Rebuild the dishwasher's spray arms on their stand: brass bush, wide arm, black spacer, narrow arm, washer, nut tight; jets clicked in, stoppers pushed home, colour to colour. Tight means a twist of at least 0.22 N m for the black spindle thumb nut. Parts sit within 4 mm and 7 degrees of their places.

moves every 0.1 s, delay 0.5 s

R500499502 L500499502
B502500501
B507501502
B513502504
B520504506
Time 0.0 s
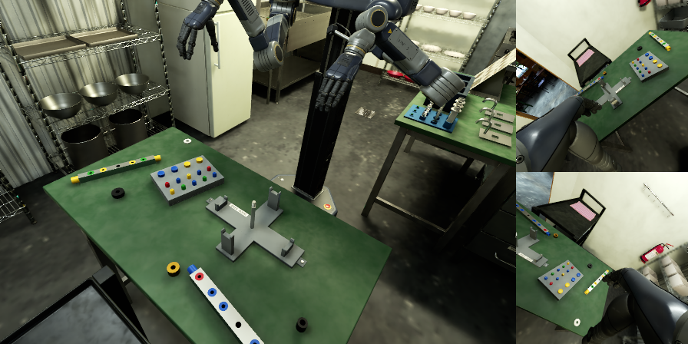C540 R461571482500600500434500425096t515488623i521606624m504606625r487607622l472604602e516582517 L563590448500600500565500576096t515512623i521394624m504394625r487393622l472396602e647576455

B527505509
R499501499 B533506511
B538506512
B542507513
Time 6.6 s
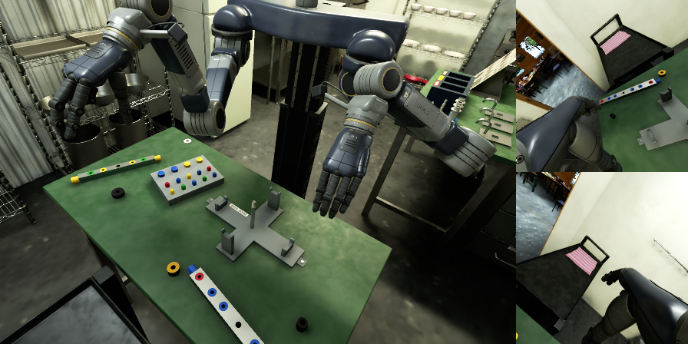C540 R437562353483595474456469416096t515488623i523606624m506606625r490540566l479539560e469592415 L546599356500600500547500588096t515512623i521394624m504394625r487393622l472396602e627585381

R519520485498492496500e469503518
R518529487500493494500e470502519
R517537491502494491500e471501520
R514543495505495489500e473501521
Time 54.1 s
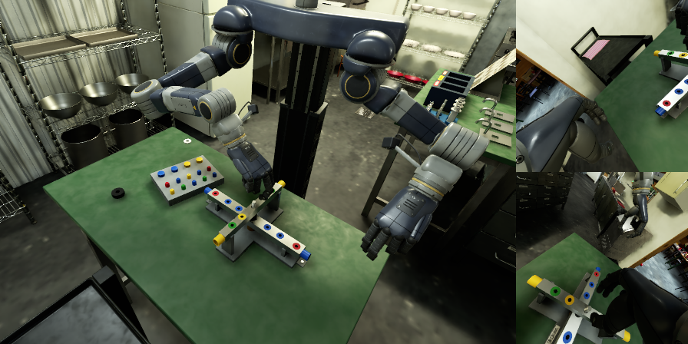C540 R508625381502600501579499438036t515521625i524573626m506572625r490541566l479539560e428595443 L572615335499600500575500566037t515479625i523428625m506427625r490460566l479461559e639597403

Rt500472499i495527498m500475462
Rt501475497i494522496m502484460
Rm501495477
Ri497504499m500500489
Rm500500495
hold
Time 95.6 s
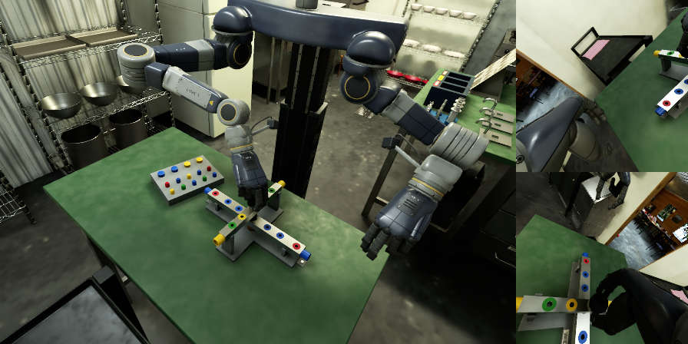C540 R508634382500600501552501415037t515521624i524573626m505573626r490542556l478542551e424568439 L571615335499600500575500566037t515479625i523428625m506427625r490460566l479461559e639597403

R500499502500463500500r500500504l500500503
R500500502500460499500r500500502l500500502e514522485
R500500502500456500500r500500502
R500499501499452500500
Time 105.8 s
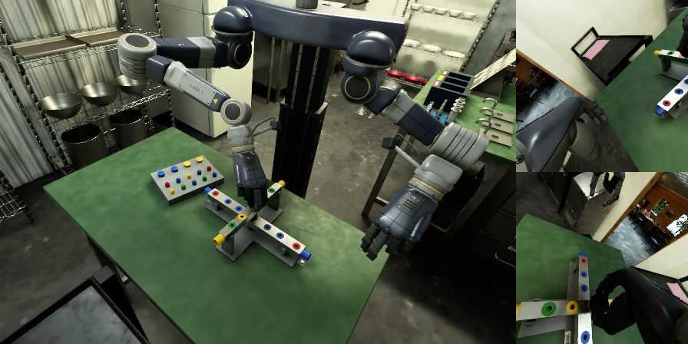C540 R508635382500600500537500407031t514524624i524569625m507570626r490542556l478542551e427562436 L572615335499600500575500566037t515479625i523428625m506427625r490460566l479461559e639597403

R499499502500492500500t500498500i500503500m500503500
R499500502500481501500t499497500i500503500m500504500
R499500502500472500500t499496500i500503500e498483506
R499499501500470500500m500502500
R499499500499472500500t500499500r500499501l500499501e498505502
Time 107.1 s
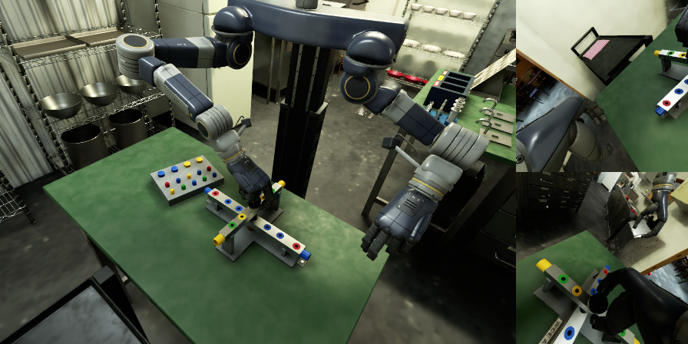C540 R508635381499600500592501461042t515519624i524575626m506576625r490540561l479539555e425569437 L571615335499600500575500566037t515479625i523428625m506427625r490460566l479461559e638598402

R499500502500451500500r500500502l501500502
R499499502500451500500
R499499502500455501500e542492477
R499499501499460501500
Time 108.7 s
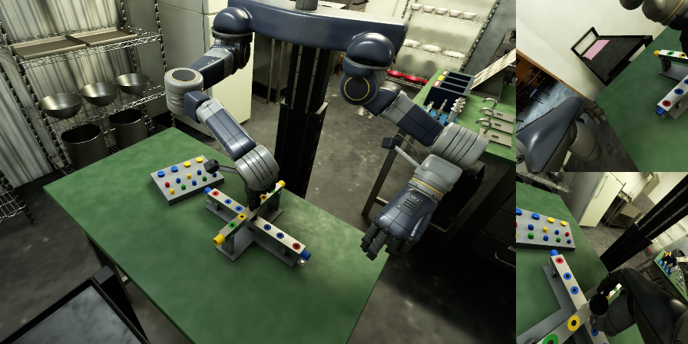C540 R508635382501600500515500599041t515519624i524574626m506575625r490540566l479539560e461573412 L571615335499600500575500566037t515479625i523428625m506427625r490460566l479461559e638598402

R499499501500534500500t501505499i500496499m500499499
R499500501500542500500t502514497i499492498m499496498r500501498l500500498e465505518
R499500501500546500500t502522495i499488497m499491496r500500497
R499499501500547500500t502523494i498488497m499488496r500500497l501500497e461502526
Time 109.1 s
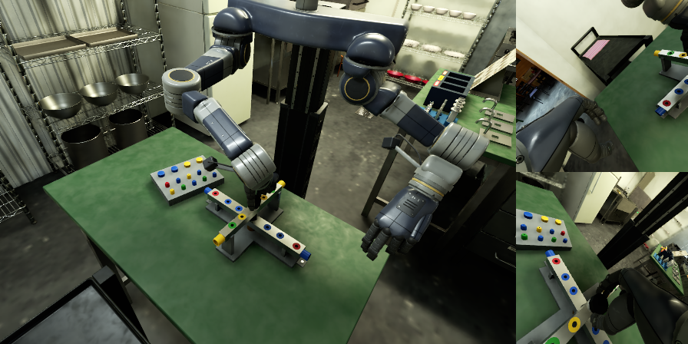C540 R508635382500600500527500596035t514520625i524569626m507570625r490540566l479539560e458574414 L572615335499600500575500566037t515479625i523428625m506427625r490460566l479461560e638598402

R499499501499547499500i498488497r500500497
R499499501499547500500m500488496r500500497l501501497e466495529
R499499501499547500500r500500497
R499499501499545500500r500500497l500500498e477482524
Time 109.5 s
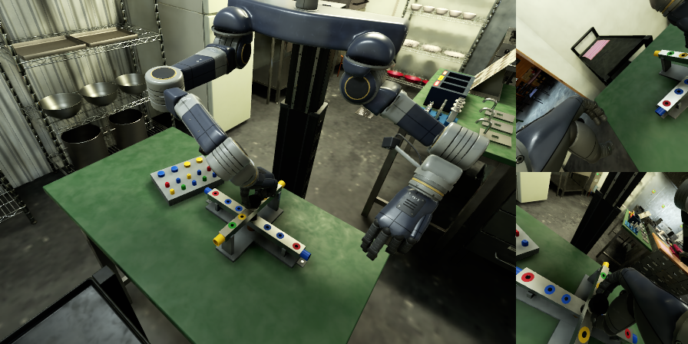C540 R508635382499600500571500571032t514522624i524568625m506570625r490540565l479539558e448575419 L571615335499600500575500566037t515479625i523428625m506427625r490460566l479461560e638598402

R499499501499540499500r500501497l500500498e486471515 Le500498501
R499499501499534500500e495460507
R498499501500531501500e505453500
R498499501500528500500t503521495i499487497r500501498l500501498
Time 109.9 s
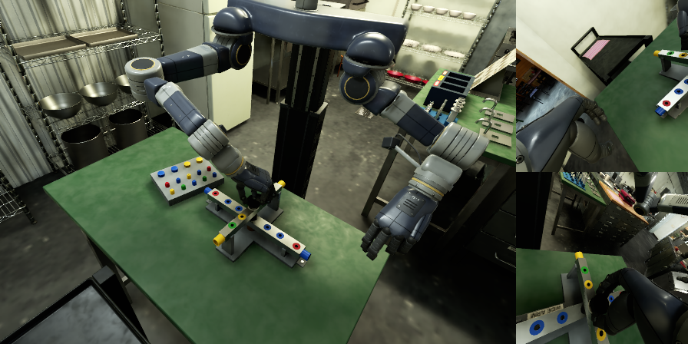C540 R508635382499600500600501497031t514523624i524568625m506570625r490540561l479540555e428574434 L572615335499600500575500566037t515479625i523428625m506427625r490460566l479461559e638598402

R498499501499525500500e512466496
R498499502500524501500e506489496
R499499503500524501500r499501499l500501499e498515497
R499500502499525501500e497525496
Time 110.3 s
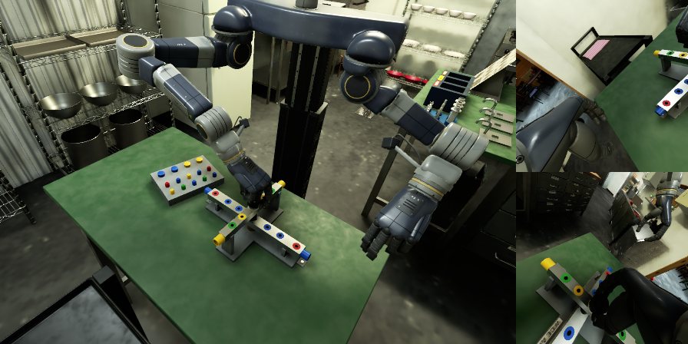C540 R508635382500600501583501445031t514523624i524568625m507570625r490541558l479540553e426558438 L572615335499600500575500566037t515479625i523428625m506427625r490460566l479461559e639598403

R498499502499524501500
R498499502500515501500
Rt504520494i497487496m499486495r500501500
hold
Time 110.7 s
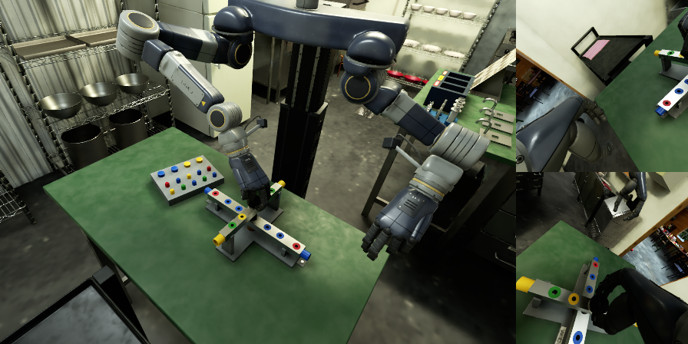C540 R508635382500600501557501418031t513524624i525568626m507570625r490542556l478541551e428553436 L572615335499600500575500566037t515479625i523428625m506427625r490460566l479461560e638597402

hold
R499499502500500500500
hold
hold
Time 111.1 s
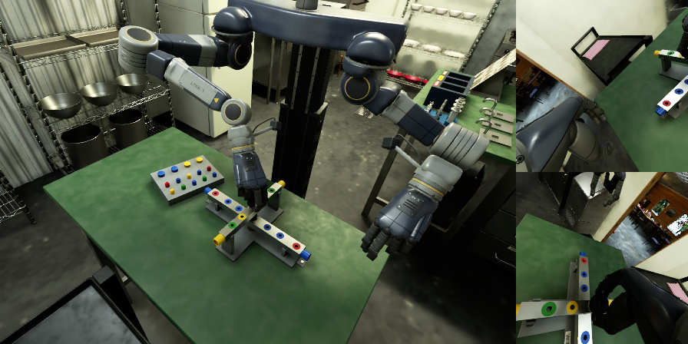C540 R508635382501600501537500407031t514524624i525568626m507570625r490542556l478542551e428558435 L572615335499600500575500566037t515479625i523428625m506427625r490460566l479461560e639598402

hold
R499499502499498501500t502517496i499489497m500490496
R499499502499497502500t501506499i500496499m500496499
R498499502500495502500t500499500i500501500m500501500
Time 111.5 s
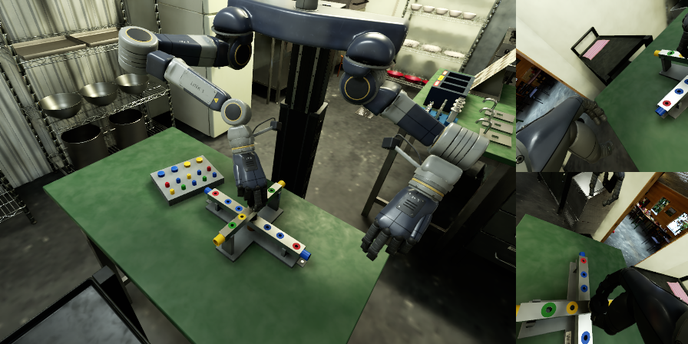C540 R508635381501600501537500407031t515523624i524568626m506570625r490543556l478542550e428558435 L571615335499600500575500566037t515479625i523428625m506427625r490460566l479461559e638598402

R499499502500492501500t500498500i499502500m500502500
R499500502500483501500t499497500i499503500m500503500
R499501503500473501500t499496500i500503500m500504500e501481504
R499500501500471500500i500505500r500500503l500499501
R499499500499474500500i500503499r500499504l501498505e497502503
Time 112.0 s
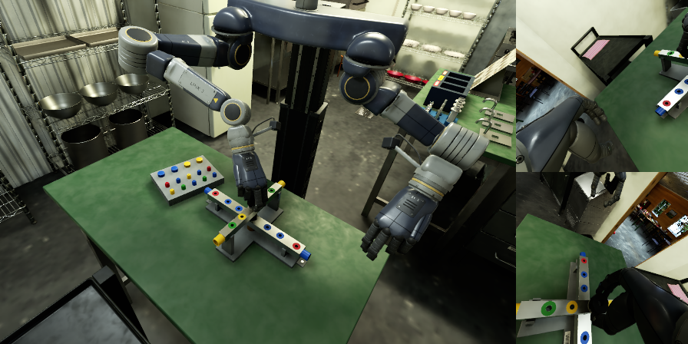C540 R508635381500600500539500408032t516523624i524569626m506570626r490543556l478542550e428558435 L571615335499600500575500566037t515479625i523428625m506427625r490460566l479461559e639598402

R499499501499475500500i500501499r500496505l500498504
R500499501500474500500r500498505l501499506e492533502
R500500502500469499500r500500504
R500500502500464500500r500501503l501500504e503537493
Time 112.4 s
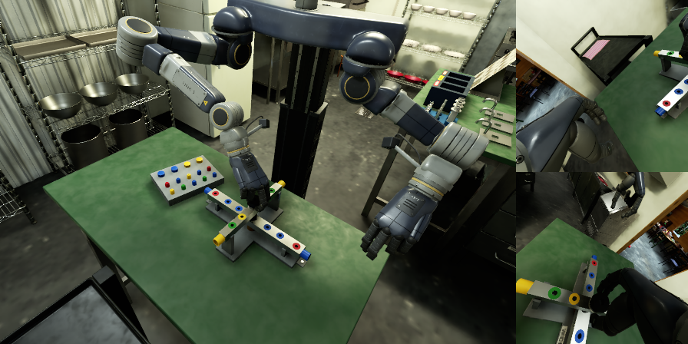C540 R508635382499600501569501427042t515519624i524575626m506575626r490543557l478542551e428552437 L571615335499600500575500566037t515479625i523428625m506427625r490460566l479461560e638598402

R500499502500460500500t500501500r500500502l500500502
R501499501500455500500e522521477
R500500501500452500500r500499501
R500500502499450500500e536507469
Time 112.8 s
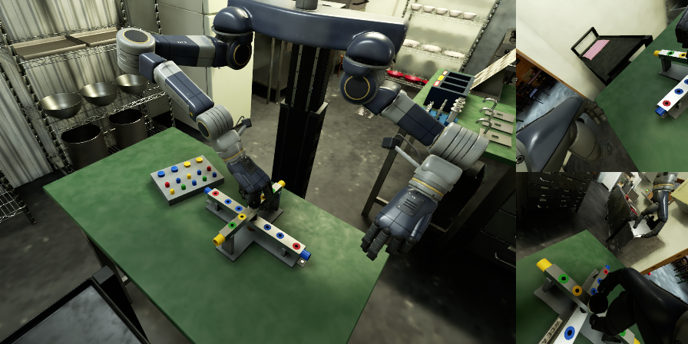C540 R508635382500600500592500461043t515518624i524576625m506576626r490541563l479539557e425565438 L571615335499600500575500566037t515479625i523428625m506427625r490460566l479461559e639598402

R499500502499450500500r500500501
R499500502500451501500e544496471
R499500502500453501500
R499499501499457501500e539491480
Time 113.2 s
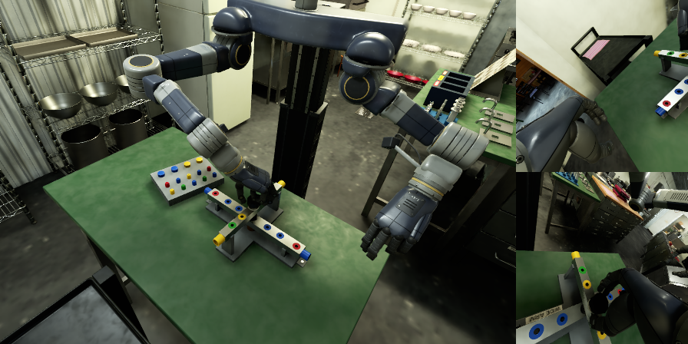C540 R508635381500600500596500527042t515519624i524576625m506576626r490540565l478539559e434575429 L572615335499600500575500566037t515479625i523428625m506427625r490460566l479461559e638598402

R499499501499465501500
R499499501500476501500
R498499502500486501500
R498500502
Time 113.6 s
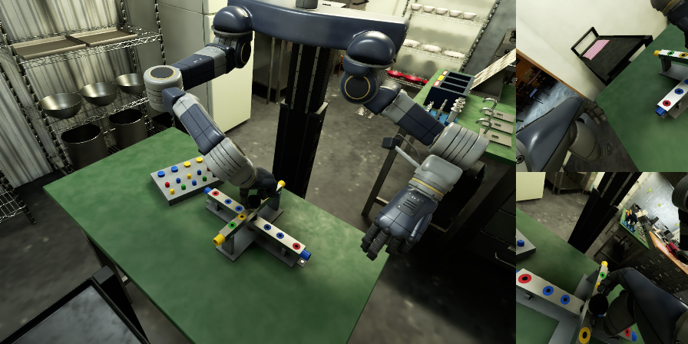C540 R508635382501600500560499580042t515519624i524576625m506576626r490540566l478539559e447575419 L572615335499600500575500566037t515479625i523428625m506427625r490460566l479461559e638598403

R499500502499499500500
hold
R500499501500500500500
hold
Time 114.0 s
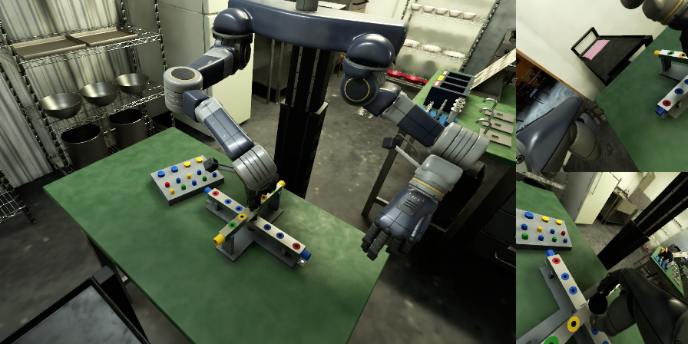C540 R508635382500600500516500599042t515519624i524576625m506576626r490540566l478539559e461573412 L572615335499600500575500566037t515479625i523428625m506427625r490460566l479461560e639598402

hold
R499500502500501500500t500505500i500496500m500494499
R499500502500502500500
R499500502500504500500i500496500m500495500
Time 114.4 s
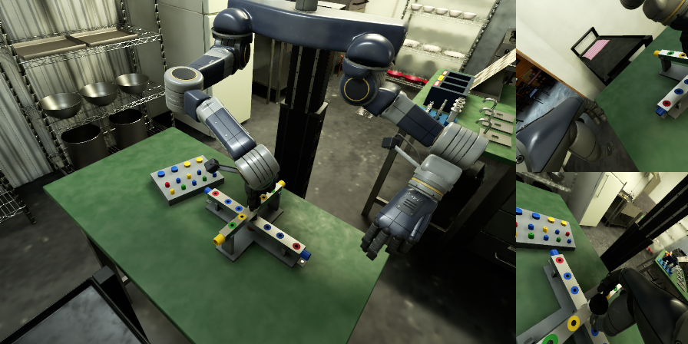C540 R508635382500600500515500599042t515519624i524576625m506576626r490540566l478539559e461573412 L571615335499600500575500566037t515479625i523428625m506427625r490460566l479461559e639598402

R500499502500507500500t500499500i500496500m500496500
R500499502500514500500m500501500
R500500501499523500500i500496501e483502507
R499500501499534500500t501505499i499500500m500498499
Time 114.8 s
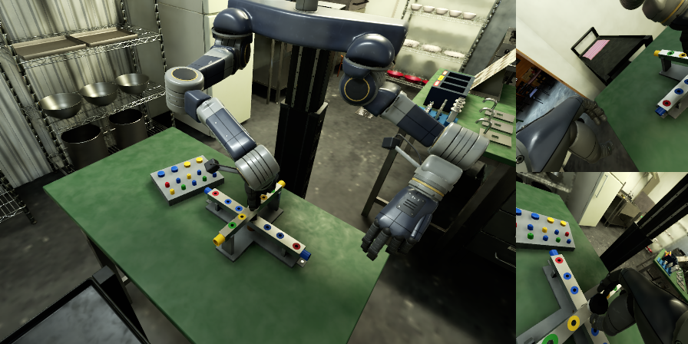C540 R508635382500600500516500599036t515521624i524573625m506571625r490540566l478539559e461573412 L572615335499600500575500566037t515479625i523428625m506427625r490460566l479461560e639598402

R499500501500542500500t501512498i499496499m500493499r500500498l501500498e464505519
R499500501500545499500r500500497e461502522
R499499501500546499500t501512498i500495499m500493498r500500497l501500497
R499499501500547500500t502514497i499494498m499492497r500500497e463499528
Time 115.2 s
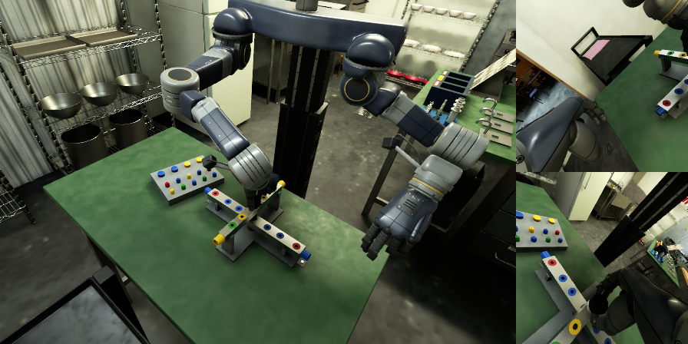C540 R508635382500600500537500593036t515520624i524570625m506571625r490540566l478539559e456574414 L572615335499600500575500566037t515479625i523428625m506427625r490460566l479461560e638598402

R500499501500547500500t502516496i499492498m499490497r500500497l501500498
R499499501499547500500t502518496i499492498m499490497r500500497l500500498e471489528
R499499501499546500500t502520495i499491498m500489496r500500497l500500498e477477523
R499499501500540500500t502521495i499490498m500488496l500500498
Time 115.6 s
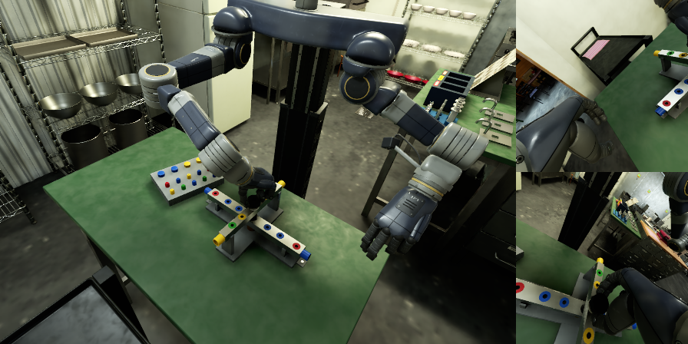C540 R508635382500600500582500557032t514522624i524569625m507570625r490540564l479539558e443575421 L571615335499600500575500566037t515479625i523428625m506427625r490460566l479461559e638598402

R499499501500534500500r500501497l500501498e498459506
R499499501499531500500l500501498
R499499501499527500500e517449495
R499499501500523500500e520459493
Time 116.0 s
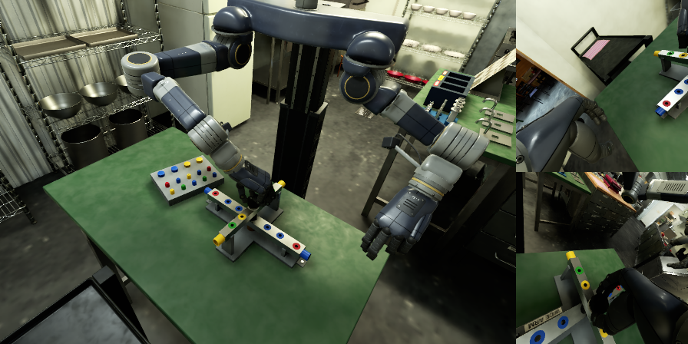C540 R508635382500600500598500480031t515523624i524569625m506570625r490540560l479539554e427569436 L572615335499600500575500566037t515479625i523428625m506427625r490460566l479461560e638598403

R499499502500522500500r500501499l500501499e513480495
R499499502500522500500e500505498
R499499502500524500500e494524497
R499499502500526500500m499487495r499501499
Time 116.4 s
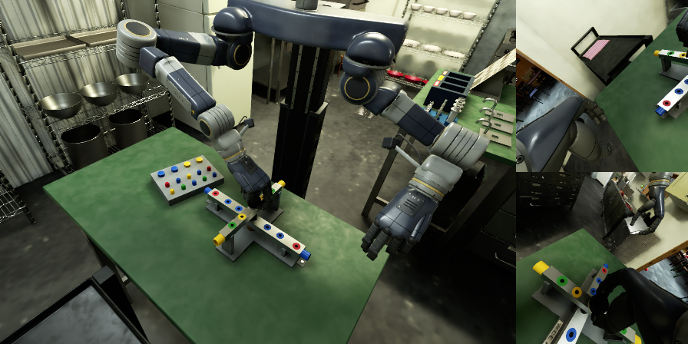C540 R508635382500600500578500437031t515524624i524569625m507570625r490541557l478540552e429549437 L572615335499600500575500566037t515479625i523428625m506427625r490460566l479461560e638598402

R499499501500519500500
R499499501500508500500
hold
R499499502500501501500
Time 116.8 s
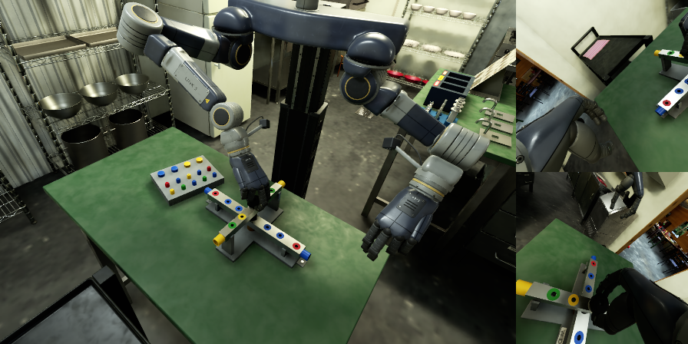C540 R508635382500600500557500418031t514524624i524569625m507570625r490542556l478541551e431546436 L572615335499600500575500566037t515479625i523428625m506427625r490460566l479461559e638598402

hold
hold
R499499502500499500500t502518495i499491498m500488496r500501500
R499499502500497500500t501508498i499496499m500495498
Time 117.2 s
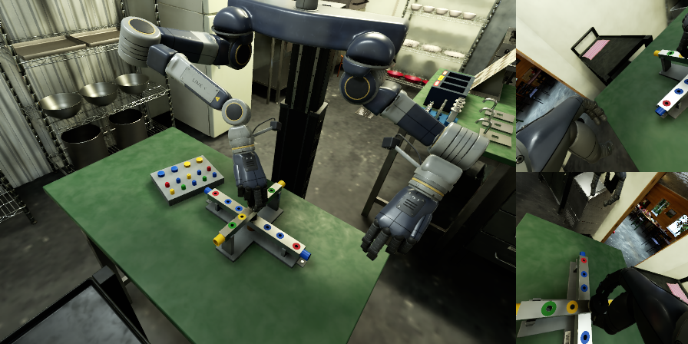C540 R508635382500600500538500407031t515524624i524569625m506570625r490542556l478542551e430553434 L572615335499600500575500566037t515479625i523428625m506427625r490460566l479461560e638598402

R499499502500496500500t500499500i500501500m500501500r500499500
R499499502500493500500t499498500i500502500m500502500r500499500
R499500502500485500500t499497500i500502500m500503500
R500500502500478500500t499496500i500503500m500503500e505479503
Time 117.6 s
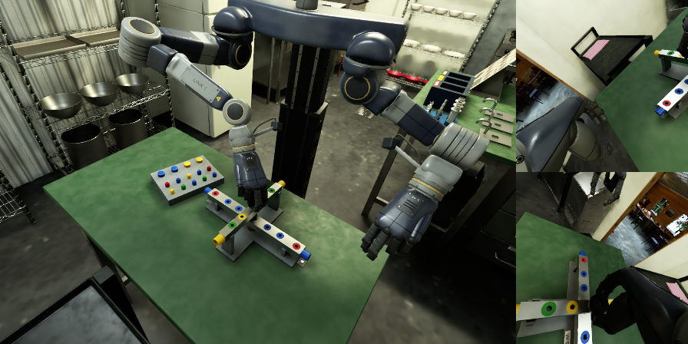C540 R508635382499600500538500407031t515524624i524569625m506570625r490542556l478542551e430553434 L572615335499600500575500566037t515479625i523428625m506427625r490460566l479461560e638598402

R500499502500476500500i500504500m500503500r500499502l500499502
R500499501500477500500t500498500r500499506l501498505e500496502
R499499500500478499500i500501500l500499504
R499499501500478499500e486532504
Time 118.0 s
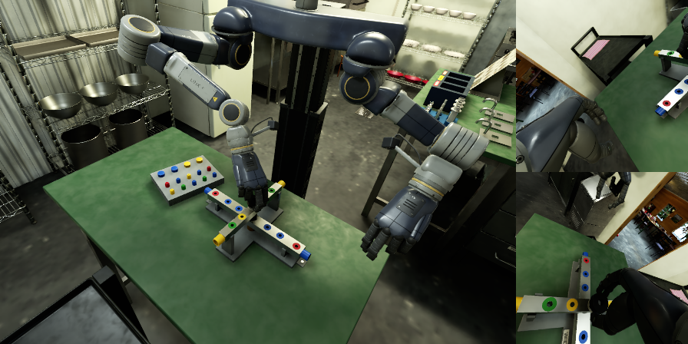C540 R508635382499600500550501413036t515521624i524572626m507573626r490542556l478542551e430551435 L571615335499600500575500566037t515479625i523428625m506427625r490460566l479461560e638598402

R499500502500477500500r500500502l500500502
R500500502499471500500r500500502
R500500502499464500500r500500502
R500499501500460500500m500499500r500500502l501500502e511533486
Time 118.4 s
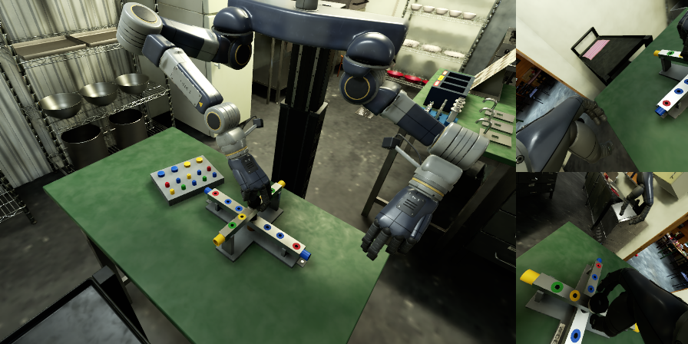C540 R508635381499600500577501436043t515518624i524576626m507576626r490541561l478540555e429549437 L572615335499600500575501566037t515479625i523428625m506427625r490460566l479461559e638598402

R500499501500455500500r500500502
R500500502500451500500e529513472
R500501502500450500500l500500501
R500499501499450500500l500499501e540502470
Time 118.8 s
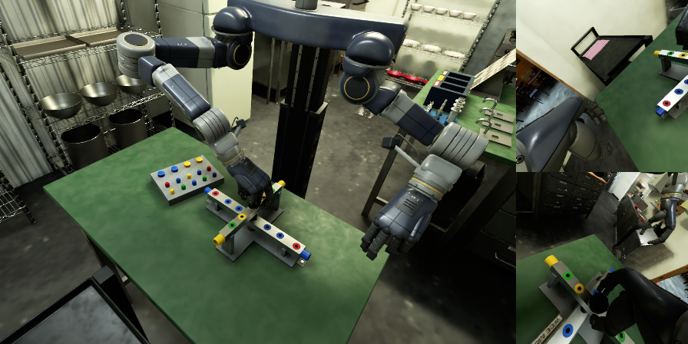C540 R507635382500600500597500475043t515518624i524576626m507576626r490541564l478540557e426567436 L571615335499600500575500566037t515479625i523428625m506427625r490460566l479461560e638598402

R499499502499451501500
R499500502499453501500e544495474
R499500502500457501500
R499498501500465501500
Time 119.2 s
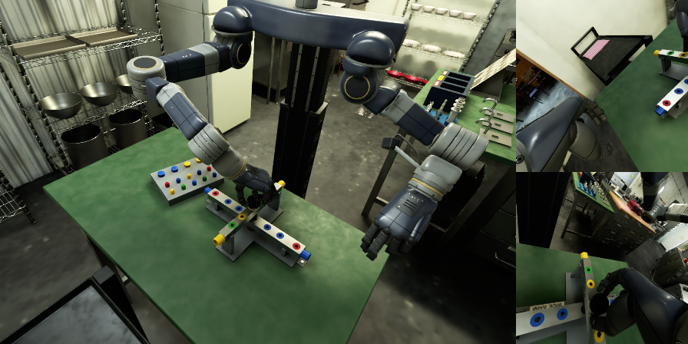C540 R508635382501600500589499545042t515518624i524576626m507575626r490541565l479540559e438574425 L572615335499600500575500566037t515479625i523428625m506427625r490460566l479461560e639598402

R499499501500476501500
R499500502499486501500e512495496
R499500502499494500500
hold
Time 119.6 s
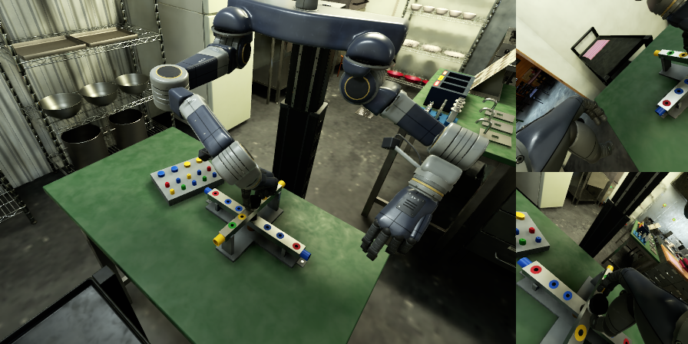C540 R508635382501600500538500592042t515518624i524576626m507575626r490541566l478539560e455573415 L572615335499600500575500566037t515479625i523428625m506427625r490460566l479461560e639598402

hold
hold
hold
Re501506500
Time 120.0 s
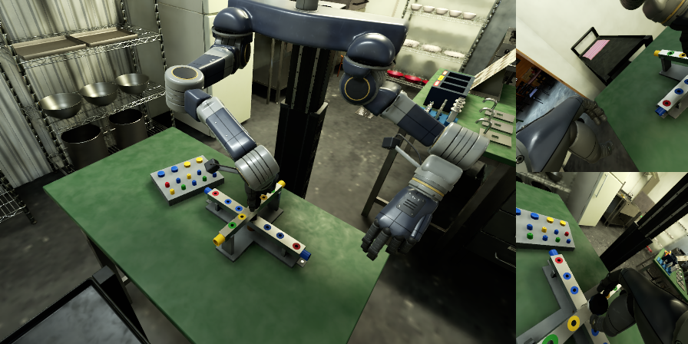C540 R508635382500600500515500599042t515518624i524576626m507575626r490541566l478539560e461572412 L572615335499600500575500566037t515479625i523428625m506427625r490460566l479461559e639598402

Re500511501
Rt500503500i500496500m500496500e500512501
R499500501500501500500t500505500i500494500m500495500
R499499501500502500500i500494500m500494500
R500499502500504500500t500499500i500494500m500494500
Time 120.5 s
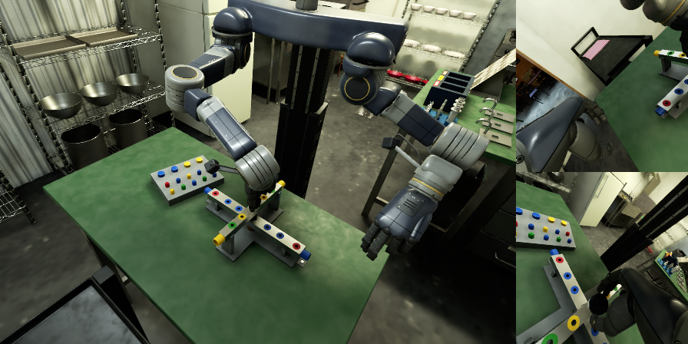C540 R508635382501600500514500599042t515518624i524576626m507575626r490541566l478539560e461573412 L572615335499600500575500566037t515479625i523428625m506427625r490460566l479461560e638598402

R500499502500506500500i499493500m500499500
R499499501500513500500t501505499i499497499m500497499
R499500501500522500500t502515497i499494498m499493497r500500498l501501498
R500500501499533500500t502523495i498490497m499489496r500500497
